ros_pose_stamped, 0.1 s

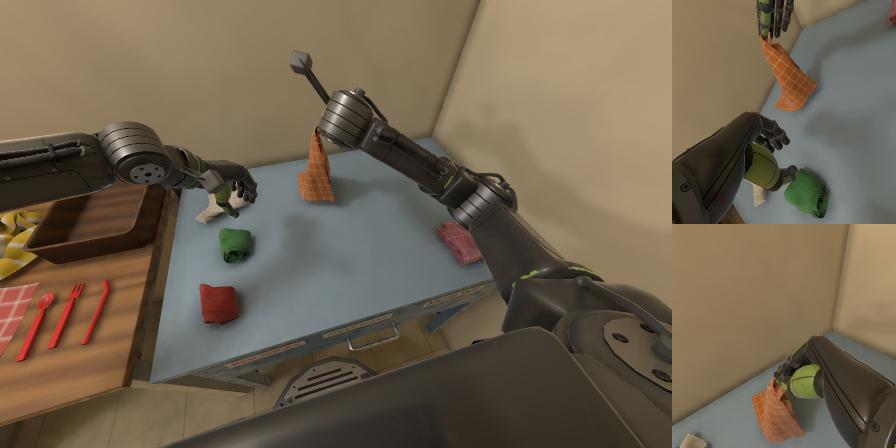R 598 -122 1081, 60 36 -71, 61 -78 12, 0, tips 15 46 124, 22 52 126, 3 47 125, -13 47 122, -28 49 109. L 492 92 988, -1 0 -100, -77 64 1, 33, tips 15 -23 124, 21 -71 125, 4 -71 125, -12 -71 121, -28 -74 109. Base. Head -15 52. Camera 96 -19 1374, 59 -16 -79, -26 -97 0
right_pose: {position: {x: 0.5984, y: -0.1216, z: 1.0812}, orientation: {x: -0.867, y: -0.323, z: -0.373, w: 0.070}}
right_gripper: {position: 0.0000}
right_thumb: {thumb_x: 0.0150, thumb_y: 0.0462, thumb_z: 0.1236}
right_index: {index_x: 0.0215, index_y: 0.0522, index_z: 0.1262}
right_middle: {middle_x: 0.0032, middle_y: 0.0468, middle_z: 0.1253}
right_ring: {ring_x: -0.0128, ring_y: 0.0473, ring_z: 0.1218}
right_little: {little_x: -0.0276, little_y: 0.0490, little_z: 0.1093}
left_pose: {position: {x: 0.4917, y: 0.0918, z: 0.9876}, orientation: {x: 0.423, y: -0.906, z: -0.002, w: 0.002}}
left_gripper: {position: 0.0333}
left_thumb: {thumb_x: 0.0151, thumb_y: -0.0227, thumb_z: 0.1242}
left_index: {index_x: 0.0211, index_y: -0.0712, index_z: 0.1254}
left_middle: {middle_x: 0.0045, middle_y: -0.0708, middle_z: 0.1249}
left_ring: {ring_x: -0.0124, ring_y: -0.0714, ring_z: 0.1213}
left_little: {little_x: -0.0277, little_y: -0.0736, little_z: 0.1093}
base: {forward: 0.0000, left: 0.0000, turn_left: 0.000}
head: {pan: -0.263, tilt: 0.909}

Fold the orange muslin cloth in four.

right_pose: {position: {x: 0.5811, y: -0.1268, z: 1.1189}, orientation: {x: -0.847, y: -0.377, z: -0.370, w: 0.057}}
right_thumb: {thumb_x: 0.0213, thumb_y: 0.0863, thumb_z: 0.0976}
right_index: {index_x: 0.0183, index_y: 0.0257, index_z: 0.1128}
right_middle: {middle_x: 0.0056, middle_y: 0.0348, middle_z: 0.1182}
right_ring: {ring_x: -0.0128, ring_y: 0.0472, ring_z: 0.1218}
right_little: {little_x: -0.0276, little_y: 0.0489, little_z: 0.1093}
left_pose: {position: {x: 0.4917, y: 0.0920, z: 0.9877}, orientation: {x: 0.423, y: -0.906, z: -0.003, w: 0.002}}
left_gripper: {position: 0.0332}
left_thumb: {thumb_x: 0.0150, thumb_y: -0.0220, thumb_z: 0.1243}
left_index: {index_x: 0.0211, index_y: -0.0715, index_z: 0.1256}
left_middle: {middle_x: 0.0044, middle_y: -0.0708, middle_z: 0.1249}
left_little: {little_x: -0.0271, little_y: -0.0740, little_z: 0.1092}
base: {forward: 0.0000, left: 0.0001, turn_left: 0.000}
head: {pan: -0.265, tilt: 0.909}
